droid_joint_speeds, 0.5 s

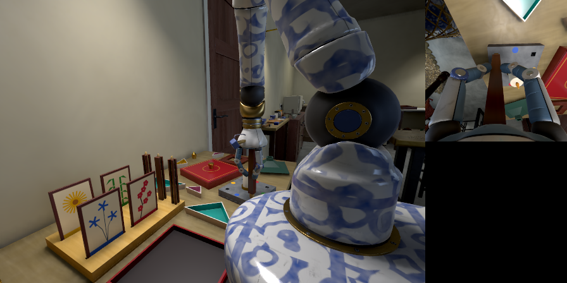R joints 5 22 -45 137 29 31 -28, 274 -221 121, -1 0 -100, 71 -71 -1, 18, tips 0 -18 147, 15 8 146, -14 8 146. Torso joints 570. Base. Camera 93 342 364, 49 -84 -23, -87 -49 -3

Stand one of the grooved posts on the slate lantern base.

[0.05, 0.04, 0.06, 0.00, 0.06, -0.04, -0.05, 0.98, 0.000, 0.000, 0.000, 0.000, 0.000, 0.000, -0.001, -0.001, 0.002, 0.000, 0.000, 0.000, 0.000]
